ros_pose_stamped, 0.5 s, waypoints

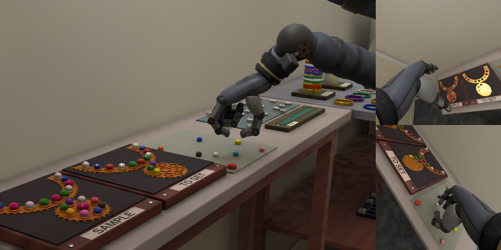R 511 -265 46, 1 0 -100, 97 24 1, 9, tips 18 30 107, 18 64 108, 6 43 74, -10 40 66, -21 40 59. L 611 10 365, 0 0 -100, -100 0 0, 96, tips 15 12 123, 21 -106 124, 4 -106 125, -13 -107 122, -28 -104 102. Camera 264 829 360, 29 -92 -25, -95 -31 4
right_pose: {position: {x: 0.5115, y: -0.2654, z: 0.0458}, orientation: {x: 0.616, y: 0.788, z: 0.002, w: 0.002}}
right_gripper: {position: 0.0089}
right_thumb: {thumb_x: 0.0178, thumb_y: 0.0299, thumb_z: 0.1066}
right_index: {index_x: 0.0179, index_y: 0.0642, index_z: 0.1076}
right_middle: {middle_x: 0.0064, middle_y: 0.0434, middle_z: 0.0741}
right_ring: {ring_x: -0.0097, ring_y: 0.0404, ring_z: 0.0658}
right_little: {little_x: -0.0212, little_y: 0.0396, little_z: 0.0590}
left_pose: {position: {x: 0.6108, y: 0.0104, z: 0.3654}, orientation: {x: 0.707, y: -0.707, z: 0.000, w: 0.000}}
left_gripper: {position: 0.0960}
left_thumb: {thumb_x: 0.0151, thumb_y: 0.0120, thumb_z: 0.1231}
left_index: {index_x: 0.0211, index_y: -0.1057, index_z: 0.1242}
left_middle: {middle_x: 0.0040, middle_y: -0.1062, middle_z: 0.1253}
left_ring: {ring_x: -0.0125, ring_y: -0.1069, ring_z: 0.1215}
left_little: {little_x: -0.0281, little_y: -0.1044, little_z: 0.1022}

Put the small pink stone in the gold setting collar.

right_pose: {position: {x: 0.4737, y: -0.3481, z: 0.0165}, orientation: {x: 0.616, y: 0.788, z: 0.001, w: 0.000}}
right_gripper: {position: 0.0099}
right_thumb: {thumb_x: 0.0178, thumb_y: 0.0298, thumb_z: 0.1066}
right_index: {index_x: 0.0179, index_y: 0.0640, index_z: 0.1076}
right_middle: {middle_x: 0.0064, middle_y: 0.0435, middle_z: 0.0742}
right_ring: {ring_x: -0.0098, ring_y: 0.0412, ring_z: 0.0660}
right_little: {little_x: -0.0218, little_y: 0.0396, little_z: 0.0581}
left_pose: {position: {x: 0.6108, y: 0.0105, z: 0.3654}, orientation: {x: 0.707, y: -0.707, z: 0.000, w: 0.000}}
